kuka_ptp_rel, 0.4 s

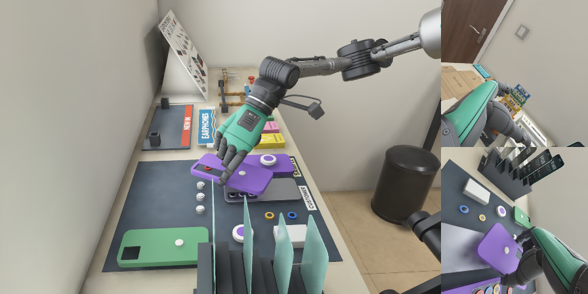R joints 47 51 -46 108 56 -58 -23, 549 -168 54, 31 -18 -93, 49 87 0, 52, tips 14 0 125, 15 90 126, 6 44 63, -10 42 56, -22 42 51. L joints -13 13 58 135 73 -59 49, 397 436 240, 76 -60 -24, -63 -78 -3, 96, tips 15 12 123, 21 -106 124, 4 -106 125, -13 -107 122, -28 -104 102. Torso joints 232. Base. Camera 592 375 431, -3 -86 -51, -100 5 -1

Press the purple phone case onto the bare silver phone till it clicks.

R: PTP_REL {A1 -3.00, A2 6.54, A3 1.16, A4 3.61, A5 20.92, A6 1.42, A7 -27.49}
R: GRIP(36.9)
R: SET_thumb({thumb_x -0.2, thumb_y 2.6, thumb_z 0.1})
R: SET_index({index_x 0.3, index_y -2.3, index_z 0.0})
R: SET_ring({ring_x 0.9, ring_y 1.3, ring_z -0.3})
